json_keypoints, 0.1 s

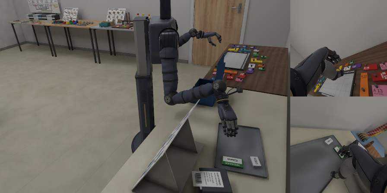R 373 -567 838, 5 -8 -100, 22 -97 9, 68, tips 15 5 124, 21 88 125, 4 88 125, -13 89 122, -27 88 109. L 469 391 1008, 62 0 -79, -79 0 -62, 30, tips 15 -24 124, 21 -69 125, 4 -69 125, -12 -70 122, -27 -72 109. Base. Camera 82 -1494 1543, -12 87 -48, 99 10 -6
{"right": {"points": [366.9, -557.4, 957.0, 363.2, -524.6, 833.6, 382.2, -609.8, 841.5], "thumb": [15.4, 5.5, 124.5], "index": [20.7, 88.2, 125.5], "middle": [3.9, 87.9, 125.3], "ring": [-12.5, 88.8, 121.5], "little": [-26.6, 88.5, 109.3]}, "left": {"points": [395.0, 391.0, 1102.4, 449.2, 390.7, 992.4, 488.7, 390.9, 1023.4], "thumb": [14.6, -24.0, 123.9], "index": [21.0, -69.2, 125.3], "middle": [4.0, -69.2, 125.1], "ring": [-12.4, -69.7, 121.6], "little": [-27.0, -71.6, 109.0]}, "base": [0.0, 0.0, 0.000]}

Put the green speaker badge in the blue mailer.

{"right": {"points": [373.5, -618.1, 953.7, 376.3, -578.8, 832.2, 372.4, -666.5, 835.4], "thumb": [15.4, 5.2, 124.5], "index": [20.7, 88.3, 125.5], "middle": [3.9, 87.3, 125.3], "ring": [-12.5, 88.7, 121.5], "little": [-27.4, 91.5, 107.8]}, "left": {"points": [394.9, 390.7, 1102.7, 449.1, 390.4, 992.7, 488.6, 390.6, 1023.6], "thumb": [14.8, -24.1, 123.9], "index": [21.0, -69.0, 125.4], "middle": [3.7, -69.0, 124.8], "ring": [-12.4, -70.0, 121.4], "little": [-27.1, -71.7, 109.0]}, "base": [0.0, -0.1, 0.000]}
